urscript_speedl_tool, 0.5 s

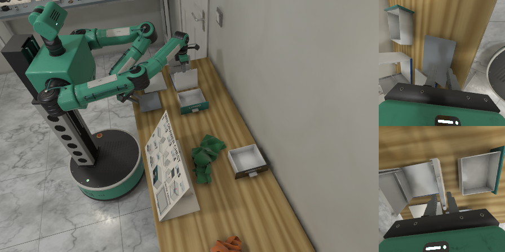R -75 981 1254, 0 100 0, 28 0 -96, 25. L -359 1093 1104, 62 77 16, -74 64 -20, 26. Base. Camera 1148, -3 78 63, 100 4 0

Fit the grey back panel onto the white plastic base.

speedl(in_tool([0.000, 0.000, 0.000, 0.00, 0.00, 0.00]), a=5) # right
rq_move(196) # right
speedl(in_tool([0.002, 0.028, 0.042, 0.00, 0.00, 0.00]), a=5) # left
rq_move(194) # left
set_base([0.000, 0.000, 0.000])
